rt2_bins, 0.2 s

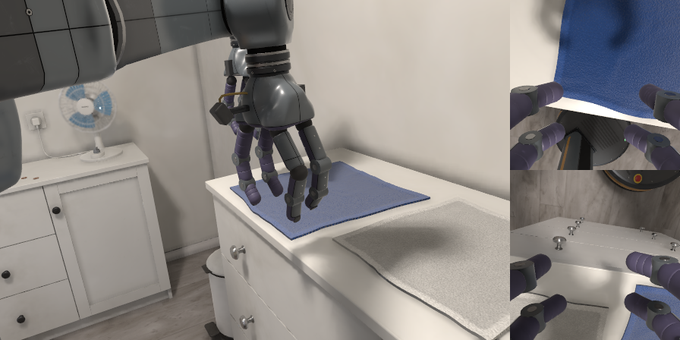R 501 203 1082, 1 0 -100, -82 57 -1, 70, tips 22 -50 176, 22 39 176, -22 39 176, -22 -39 176. L 350 522 1111, 2 0 -100, 82 -57 1, 71, tips 22 51 176, 22 -40 176, -22 -40 176, -22 40 176. Camera 673 -338 1313, -34 88 -31, 94 33 -10

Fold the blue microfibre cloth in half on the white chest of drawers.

0 125 141 123 129 127 159 165 128 135 128 128 128 128 128 128 128 128 128 128 124 129 120 128 128 158 164 128 121 128 128 128 128 128 128 128 128 128 128
